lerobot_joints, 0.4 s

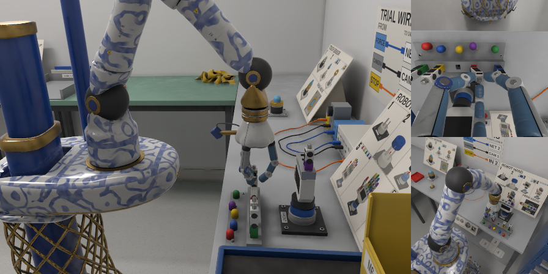R joints 26 21 11 119 -6 40 -68, 438 -107 890, 1 0 -100, 55 84 1, 20, tips 0 -18 147, 16 9 147, -15 9 147. Torso joints 500. Base. Camera 378 -903 1311, -7 93 -37, 100 6 -4
{"j1.pos": 25.5, "j2.pos": 20.9, "j3.pos": 11.0, "j4.pos": 118.8, "j5.pos": -5.6, "j6.pos": 40.4, "j7.pos": -67.6, "grip.pos": 14, "thumb_x.pos": 0.0, "thumb_y.pos": -17.6, "thumb_z.pos": 146.6, "index_x.pos": 15.6, "index_y.pos": 9.1, "index_z.pos": 146.5, "middle_x.pos": -15.4, "middle_y.pos": 8.9, "middle_z.pos": 146.8, "t1.pos": 500.1, "forward.pos": 0.0, "left.pos": 0.0, "turn_left.pos": 0.0}

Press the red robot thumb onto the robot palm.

{"j1.pos": 25.5, "j2.pos": 20.8, "j3.pos": 11.0, "j4.pos": 118.8, "j5.pos": -5.6, "j6.pos": 40.4, "j7.pos": -67.6, "grip.pos": 6, "thumb_x.pos": 0.0, "thumb_y.pos": -11.7, "thumb_z.pos": 146.6, "index_x.pos": 11.2, "index_y.pos": 5.9, "index_z.pos": 146.6, "middle_x.pos": -10.4, "middle_y.pos": 5.9, "middle_z.pos": 146.8, "t1.pos": 500.1, "forward.pos": 0.1, "left.pos": 0.0, "turn_left.pos": 0.0}
